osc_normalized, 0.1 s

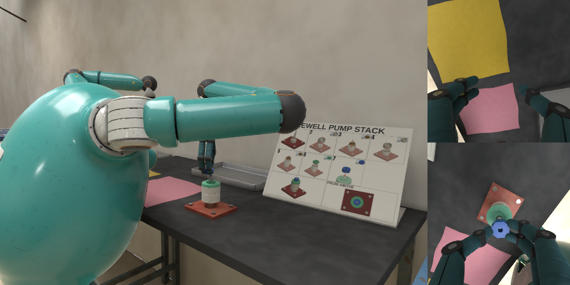R 340 -70 135, 0 1 -100, -71 -71 -1, 19, tips 0 -17 144, 12 21 146, -12 17 146. L 324 420 168, 0 0 -100, 100 0 0, 68, tips 0 43 145, 12 -42 146, -12 -42 146. Base. Camera -121 -859 356, 51 84 -15, 86 -52 1

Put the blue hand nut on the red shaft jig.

[0.003, -0.003, -0.014, 0.000, 0.000, 0.000, 0.93, 0.000, 0.000, 0.000, 0.000, 0.000, 0.000, 0.000, 0.000, 0.000, 0.000, 0.000, 0.000, 0.000, 0.000, 0.000, -0.10, 0.000, 0.000, 0.000, 0.000, 0.000, 0.000, 0.000, 0.000, 0.000, 0.000, 0.000, 0.000]
